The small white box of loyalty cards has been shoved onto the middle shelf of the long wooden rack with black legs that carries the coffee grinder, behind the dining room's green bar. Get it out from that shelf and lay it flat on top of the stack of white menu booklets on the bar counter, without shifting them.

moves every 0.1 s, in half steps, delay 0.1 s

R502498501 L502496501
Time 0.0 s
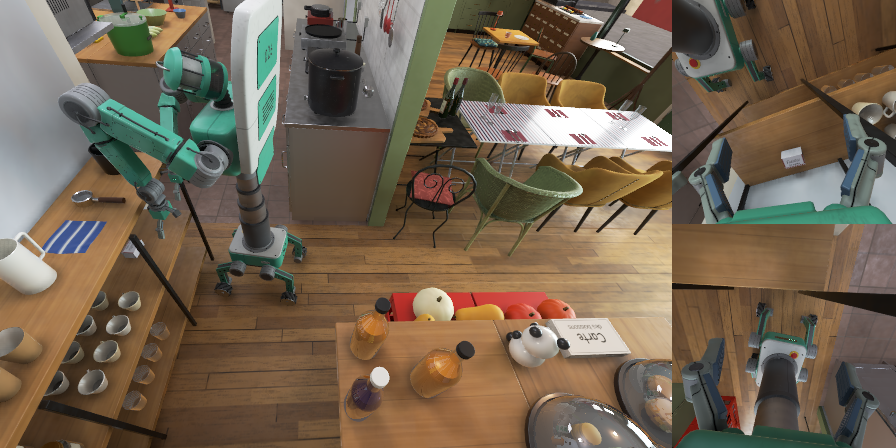C549 R328765523500600500511500599116e322669596 L336758458500600500489500401116e322621461

B498495505
B493483518
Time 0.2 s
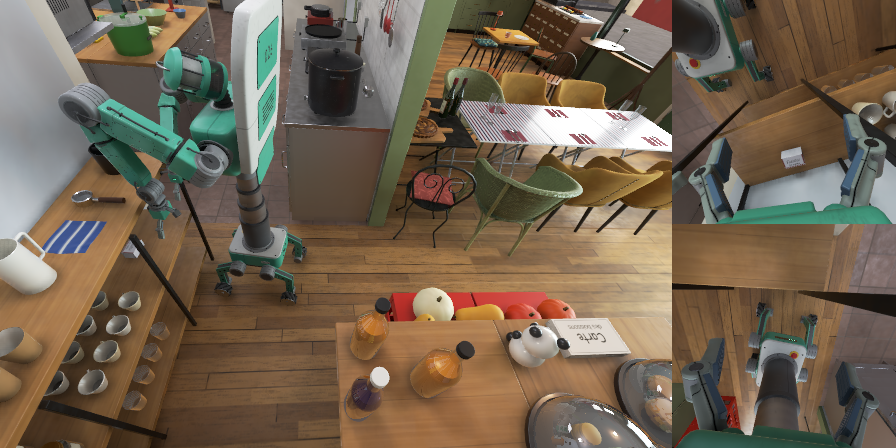C549 R328766523500600500511500599116e322669596 L336758458500600500489500401116e322621461

B488468533
B484456545
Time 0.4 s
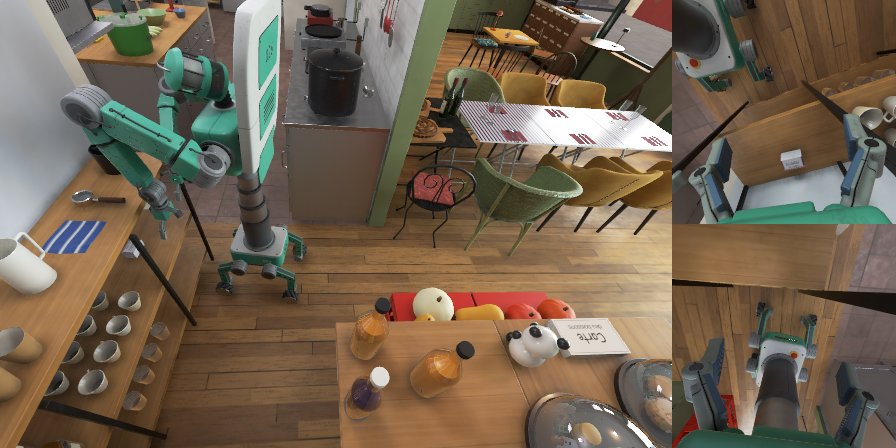C549 R330766523500600501507499600116e322669597 L340759458501600501493501400116e325621462

B483451549
B484455546
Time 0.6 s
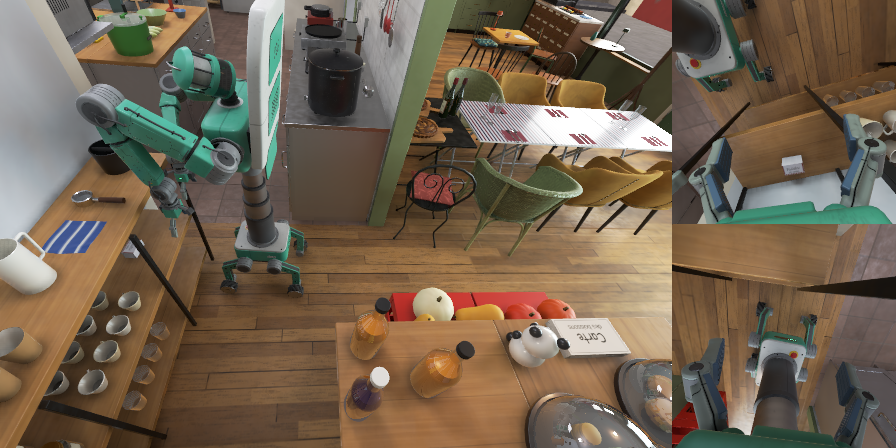C549 R336766527500600501500499600116e322669600 L350759463500600501499501400116e333620466

B488468534
B494485518
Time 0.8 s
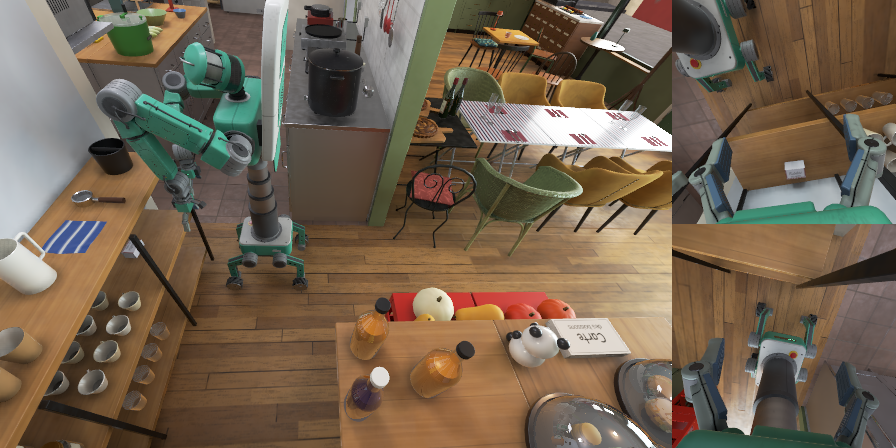C549 R340765534500600499494501600116e321669604 L359758471500600499506499400116e342620471

hold
L500506483
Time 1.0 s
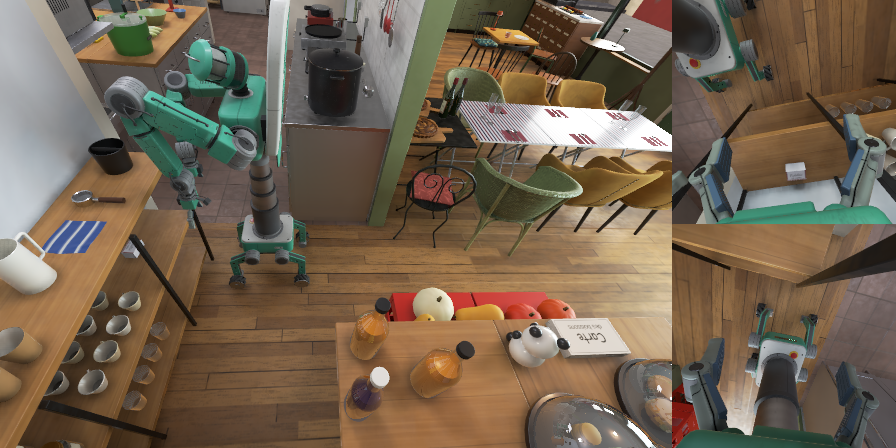C549 R341765535500600499492501600116e321669604 L361757473500600499508499400116e346621472

hold
R504496499
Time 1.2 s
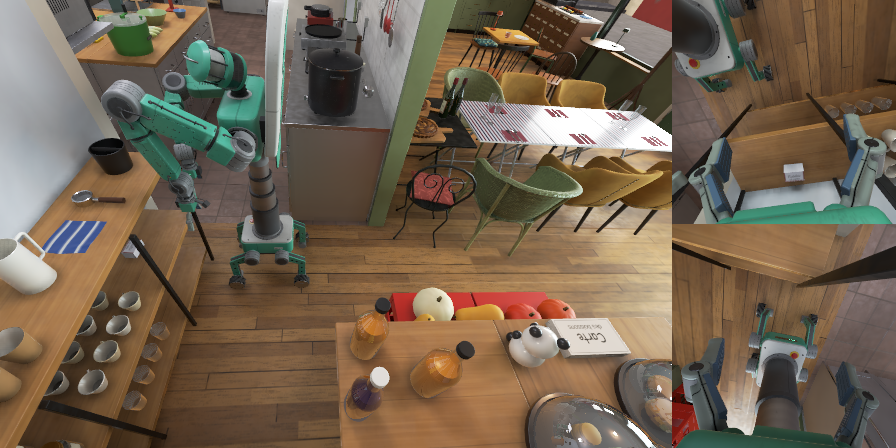C549 R340766532500600500492500600116e321669602 L360759470500600500508500400116e345621469

hold
hold
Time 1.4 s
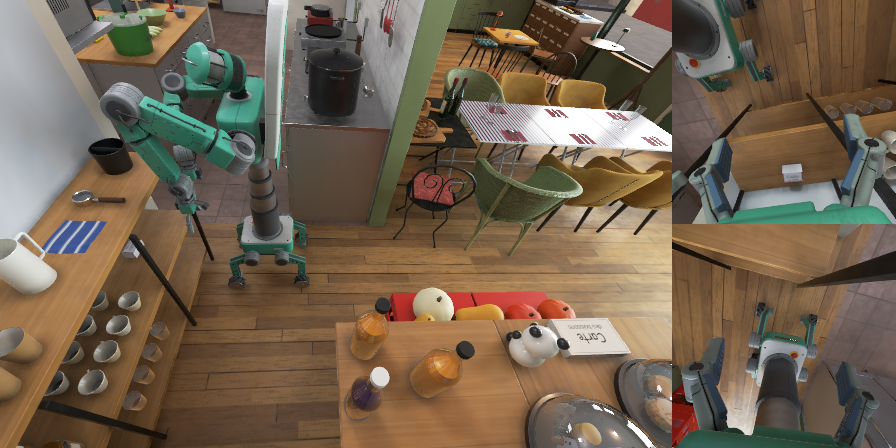C549 R341766531500600501492499600116e321669602 L360759469500600501508501400116e345621469

hold
hold
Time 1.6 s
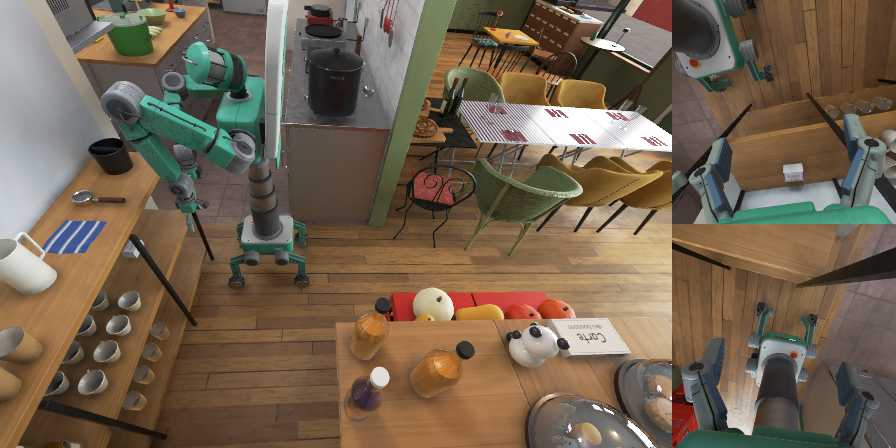C549 R341766532500600500492500600116e321669603 L360758470500600500508500400116e345621470

hold
hold
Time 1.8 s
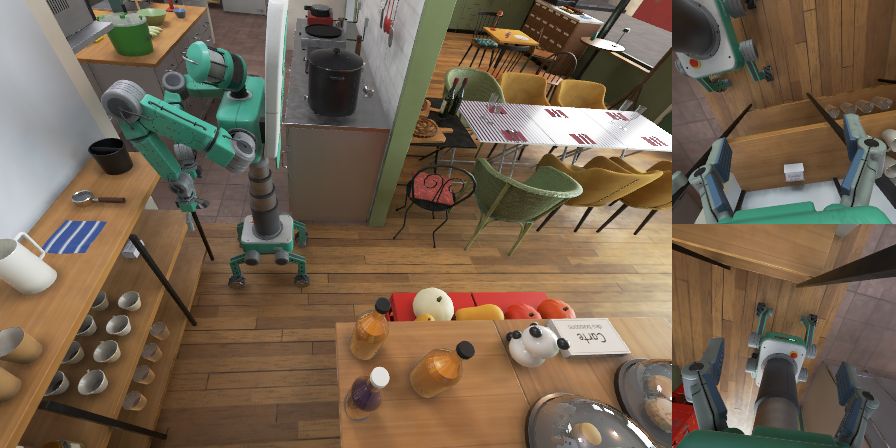C549 R341765533500600500492500600116e321669604 L360758471500600500507500400116e345621471

L501498501 B500500500
L501500507503496500500
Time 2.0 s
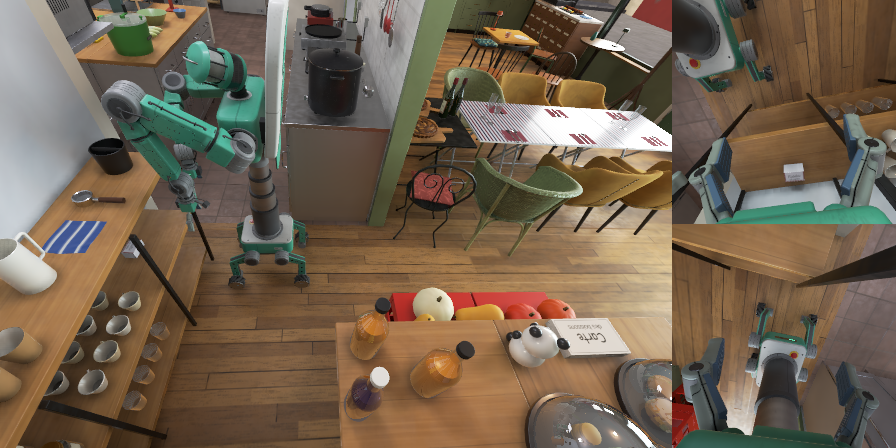C549 R341765533500600500492500600116e321669603 L360758470500600500508500400116e345621471

L501506516506490500500
L499514525510482499500
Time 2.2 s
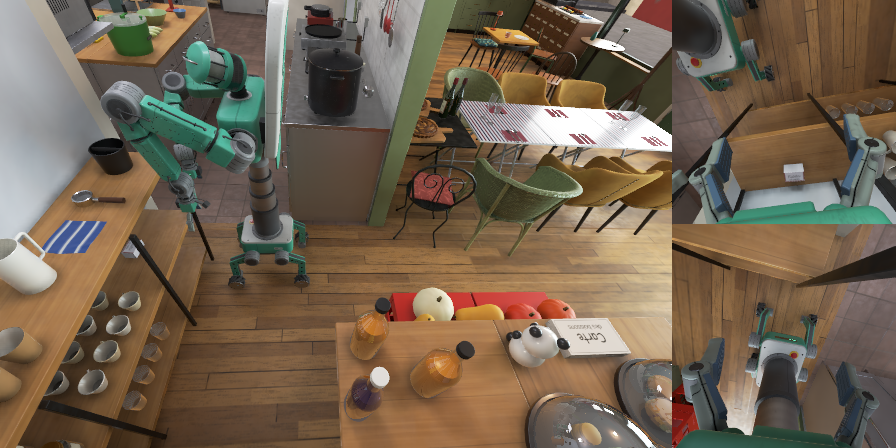C549 R341765533500600500492500600116e321669603 L360759471500600502509501400116e345621470

L496520534516474499500
L495524544518466499500
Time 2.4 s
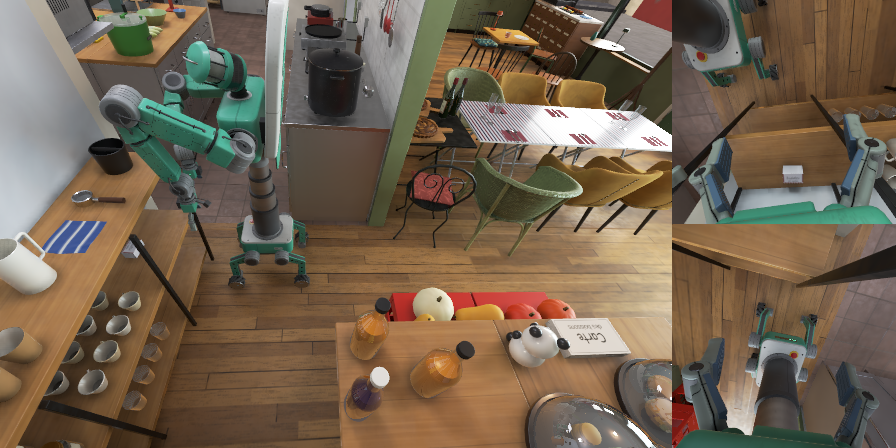C549 R341765533500600500492500600116e321669603 L360761474500600505517505402116e344623467

L493528551523456498500e489548430
L489530555526448495500
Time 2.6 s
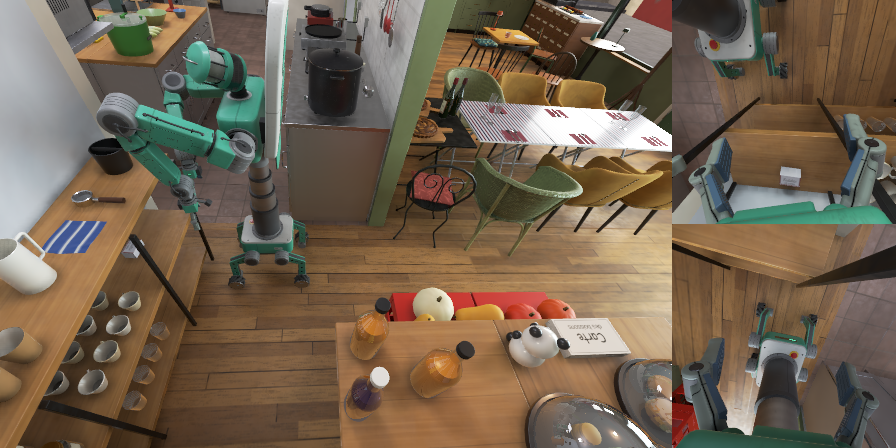C549 R341766533500600500492500600116e321669603 L359764478500599512530512405116e343627461

L482530556527440494500
L478528552528432492500
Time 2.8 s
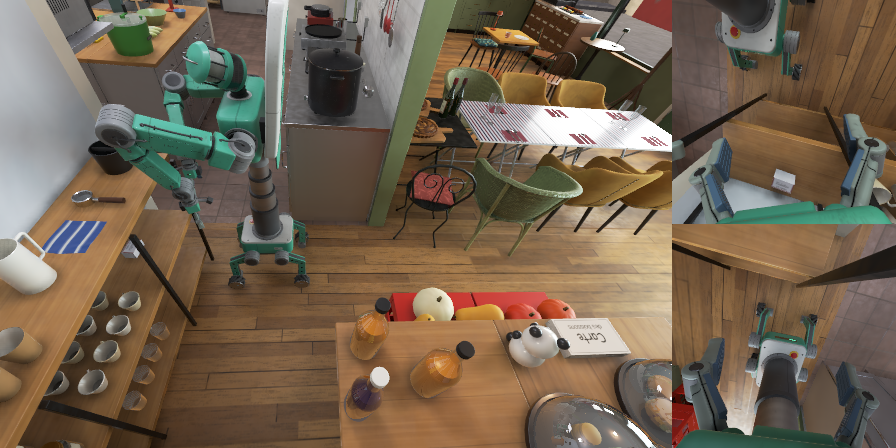C549 R341765533500600500492500600116e321669603 L358767484499598522548520414116e342633454

L472526543531426489500e521580389
L464526532530420488500e532588389
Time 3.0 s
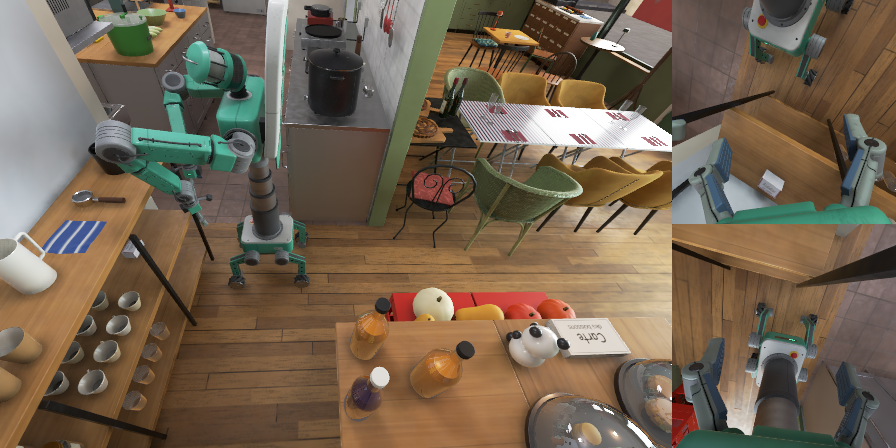C549 R341766533500600500492500600116e321669603 L355771489495595530568525431116e343640444

L460526519529418486500e543588389
L458524502527416485500e553586399
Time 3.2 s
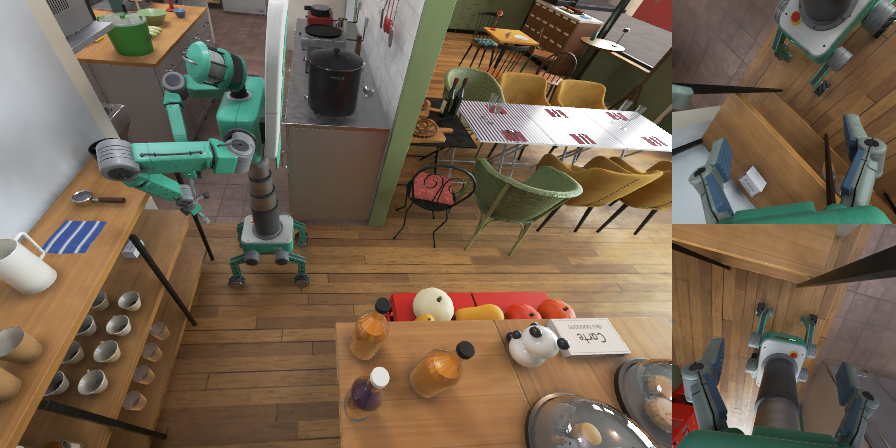C549 R341765533500600500492500600116e321669603 L351774492490592538586527457116e345649433

L457524483526414484500e566580401
L457526467523416484500
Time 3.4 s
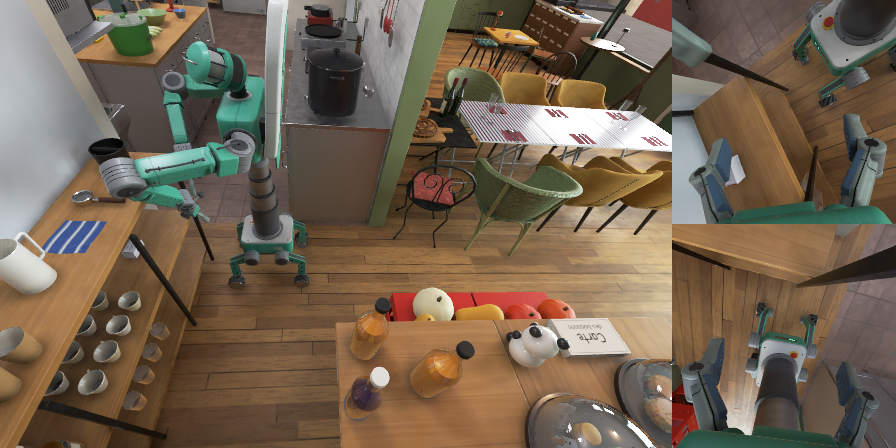C549 R341766533500600500492500600116e321669603 L346777492483589543596525487116e350657422

L463526452520418483500
L469526441516424485500
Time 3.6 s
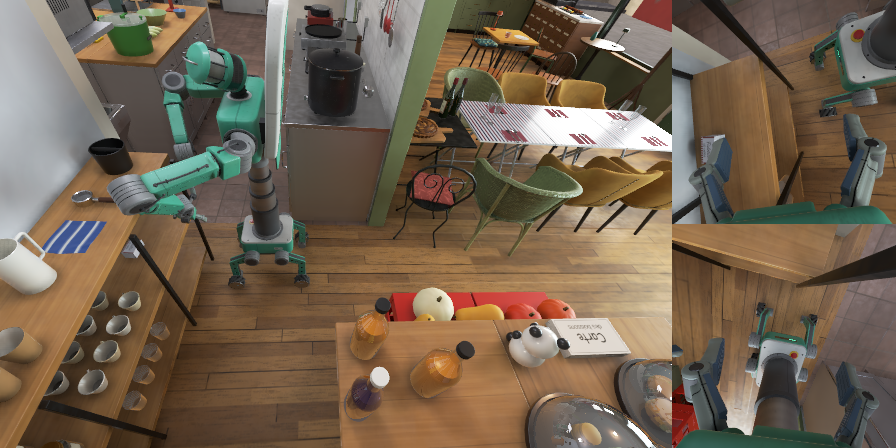C549 R341766533500600500492500600116e321669604 L342780488476587543597518518116e357665413

L476524434514430486500
L482522432512438489500
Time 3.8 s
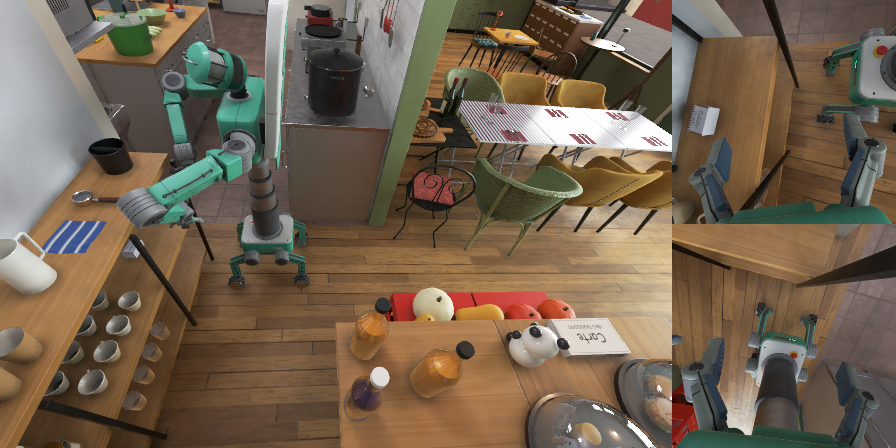C549 R341765533500600500492500600116e321669604 L338783481469586540589511544116e365671406

L490518435509446489500
L496514443506456492500
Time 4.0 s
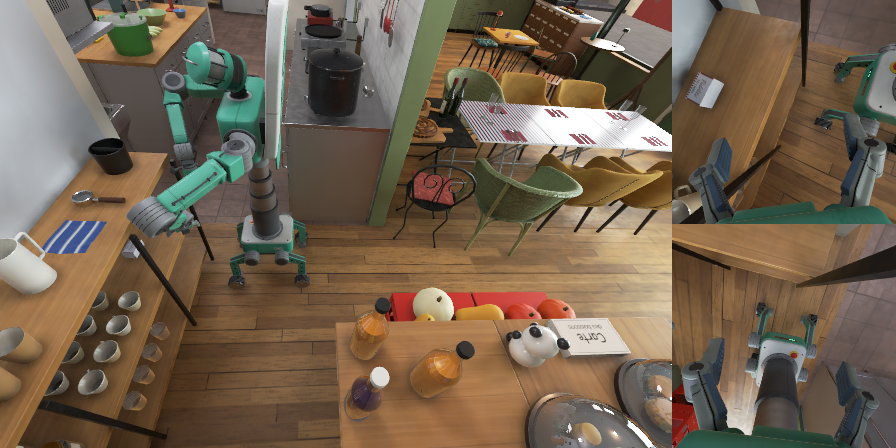C549 R341765533500600500492500600116e321669604 L337785474465586537578505563116e373676401

L497510456504468496500
L501506472503480497500
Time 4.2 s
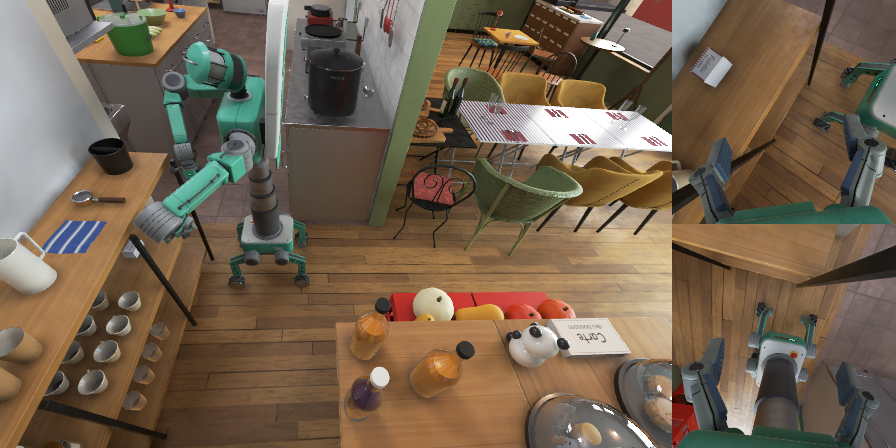C549 R341765533500600500492500600116e321669604 L336787468462586533567501574116e379678398

L502500487501490499500
hold
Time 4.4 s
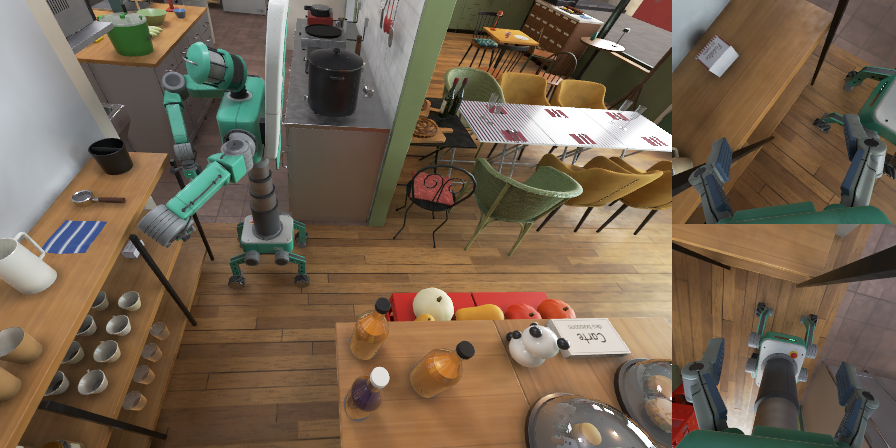C549 R341765533500600500492500600116e321669604 L336788465461586532563499578116e382679396

hold
hold
hold
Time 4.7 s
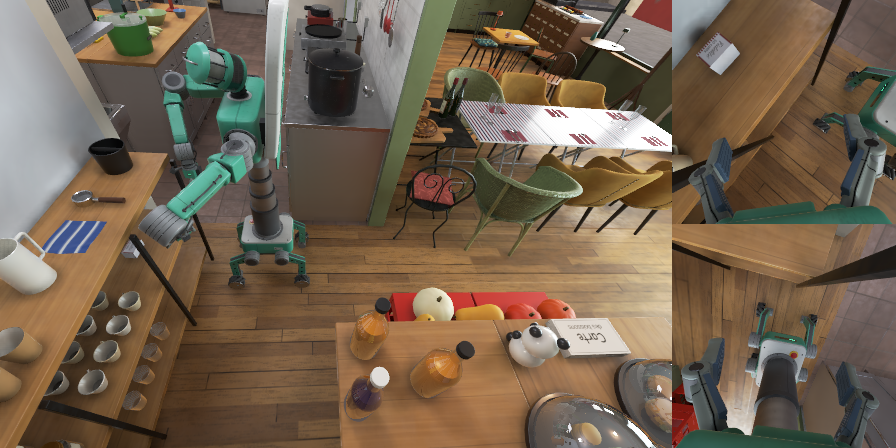C549 R341766533500600500492500600116e321669604 L336788465461586532562500578116e383679396

hold
L503494503
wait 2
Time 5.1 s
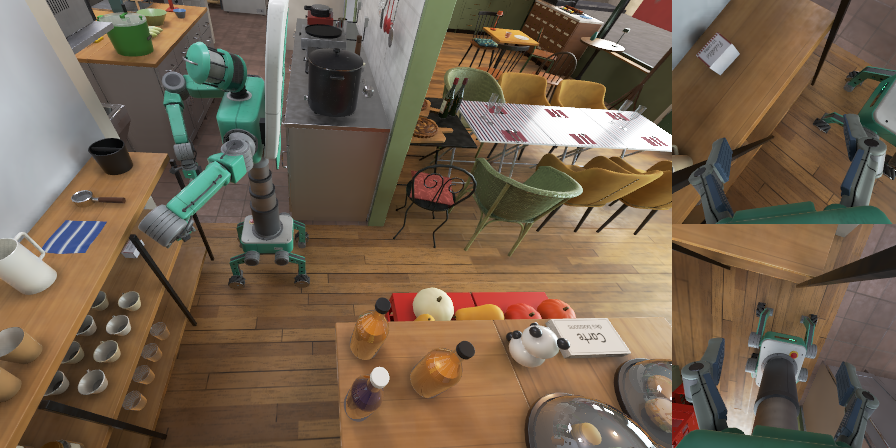C549 R341766533500600500492500600116e321669604 L336788465461586532562500578116e383679396

hold
R502486534 L470512506501490507500
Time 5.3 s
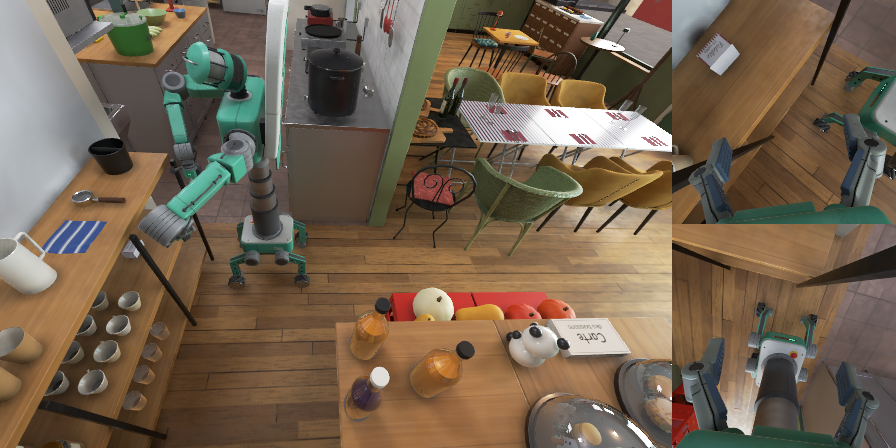C549 R341765533500600500492500600116e321669604 L337787465461586532562500578116e383679396

R503474569 L439530511504478513500
R501464593 L415544515507472516500
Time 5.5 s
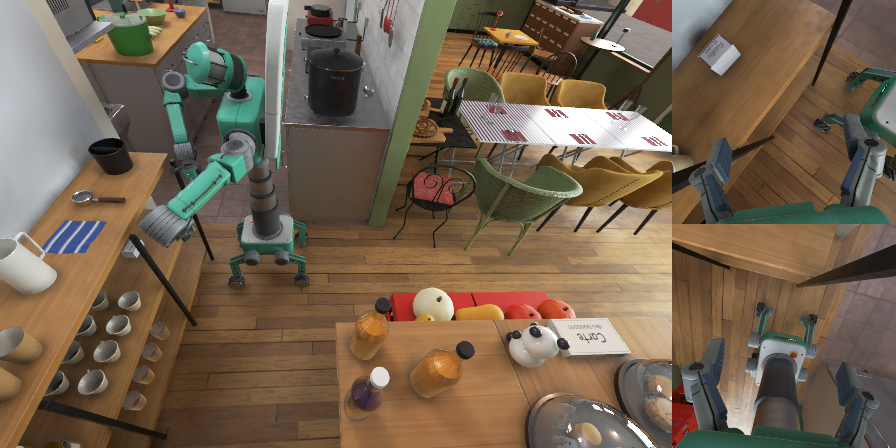C549 R341765535500600500492500600116e321668606 L334788465459586531561500579116e382680396

R503460602 L405548513507468519500
R503458608 L399550513507466521500
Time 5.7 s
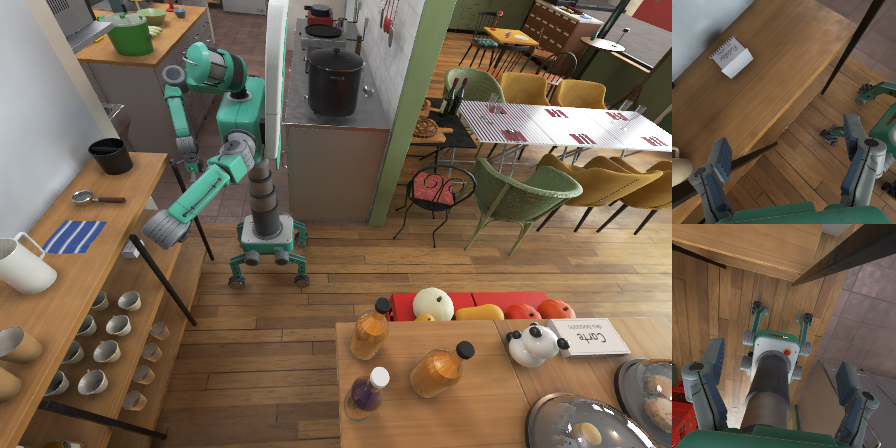C549 R341761544500600500492500600116e320664614 L326793467452583529553501585116e380688399

R503460608 L402550513508466523500
R503460608 L402550513508466523500
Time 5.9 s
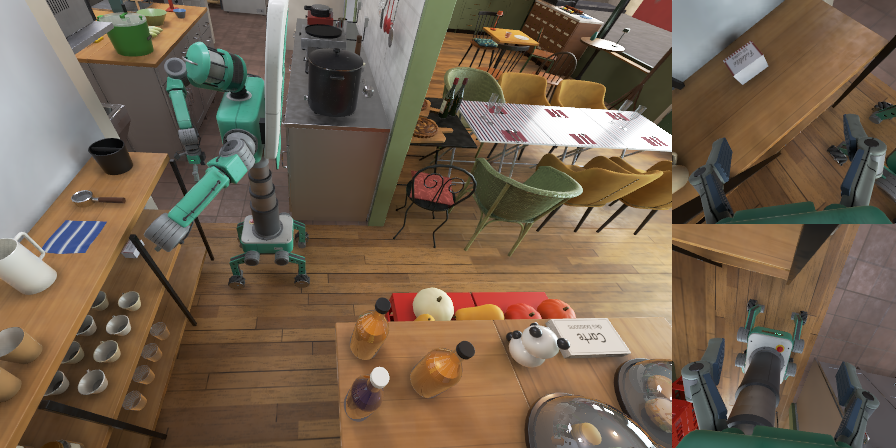C549 R341757555500600499492500600116e320659625 L315799468443578524542503591116e377697403

R503460608e524466607 L402550511508466523500
R503458608e533468612 L406546512508468520500
